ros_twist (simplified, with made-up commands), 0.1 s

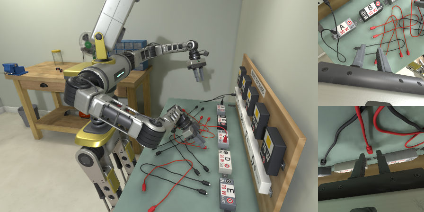R 497 21 879, 67 -1 -75, 1 100 0, 27. L 452 391 1082, 31 -31 -90, -72 -70 0, 27. Base. Camera 491 -785 1474, -22 87 -44, 97 24 -3

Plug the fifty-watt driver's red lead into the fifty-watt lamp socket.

right_twist: {linear: {x: 0.003, y: 0.002, z: -0.030}, angular: {x: 0.00, y: 0.00, z: 0.00}}
right_gripper: {position: 0.027}
left_twist: {linear: {x: 0.000, y: 0.000, z: 0.000}, angular: {x: 0.00, y: 0.00, z: 0.00}}
left_gripper: {position: 0.027}
cmd_vel: {linear: {x: 0.000, y: 0.000}, angular: {z: 0.00}}
